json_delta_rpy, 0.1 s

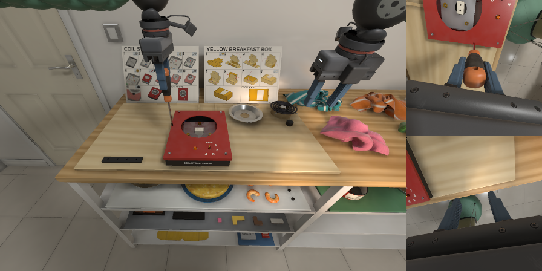R 528 -300 264, 14 0 -99, 0 -100 0, 50. L 609 121 279, 0 -1 -100, -100 9 0, 32. Base. Camera 145 0 476, 75 1 -66, 2 -100 0

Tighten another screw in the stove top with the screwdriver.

{"left": {"position": {"x": 9.5, "y": -0.3, "z": 0.0}, "rotation": {"roll": 0.0, "pitch": -0.2, "yaw": 11.8}, "grip": 0.21}}
